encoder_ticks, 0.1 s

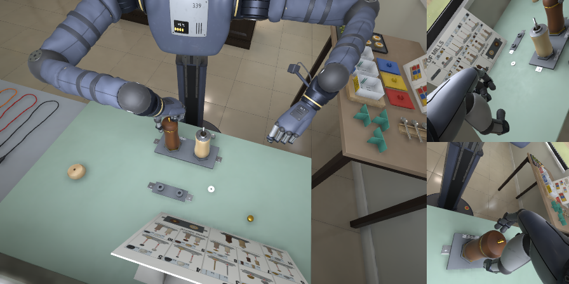R joints 69 31 -72 100 108 -89 -73, 404 -52 158, 1 0 -100, -77 64 -1, 64, tips 15 7 124, 24 86 126, 6 86 125, -10 42 57, -22 41 52. L joints 116 78 -124 114 105 -45 -22, 472 298 192, 0 0 -100, -64 76 0, 25, tips 16 -19 107, 16 -75 107, 6 -43 74, -10 -41 66, -21 -39 60. Torso joints 770. Base. Camera 847 41 711, -55 8 -83, 1 100 9
2829,2398,1229,3187,3278,1039,1220,64,15,7,124,24,86,126,6,86,125,-10,42,57,-22,41,52,3373,2934,636,3344,3242,1536,1798,25,16,-19,107,16,-75,107,6,-43,74,-10,-41,66,-21,-39,60,770,0,0,2048

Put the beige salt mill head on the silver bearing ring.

2832,2399,1231,3190,3281,1036,1225,68,16,5,124,24,88,125,6,88,125,-10,41,62,-22,41,55,3373,2934,636,3344,3242,1536,1798,25,16,-19,107,16,-75,107,6,-43,74,-10,-40,65,-21,-39,60,770,0,0,2048
